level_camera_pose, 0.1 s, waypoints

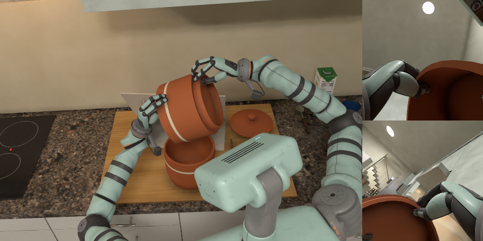R 5 576 827, -86 51 -2, -51 -86 8, 7, tips 13 28 105, 18 42 105, 3 52 105. L -89 620 794, 81 -52 27, 37 82 45, 0, tips 12 -34 104, 18 -46 105, 4 -45 105. Base. Camera 1127, -5 66 75, 100 7 0
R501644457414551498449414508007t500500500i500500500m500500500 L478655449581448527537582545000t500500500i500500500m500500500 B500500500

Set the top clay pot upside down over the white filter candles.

R502644457414550497450414508000t506541476i497476486m501488494 L478656448582449527536582545000t500499500i500501500 B499500500
